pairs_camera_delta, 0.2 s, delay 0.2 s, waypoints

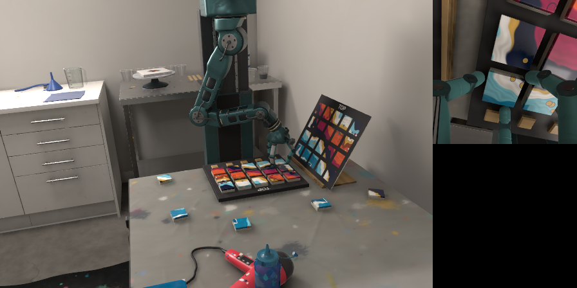R 269 74 1572, 6 93 37, -100 5 4, 67, tips 0 -42 152, 37 21 153, -35 20 152. Base. Camera 705, -6 -93 -37

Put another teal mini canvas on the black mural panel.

position x=-2 y=-28 z=-12 grip=+4 thumb thumb_x=+0 thumb_y=-1 thumb_z=+0 index index_x=+1 index_y=+0 index_z=+0 middle middle_x=-2 middle_y=+1 middle_z=+0 | base forward=+0 left=+0 turn_left=+0.0
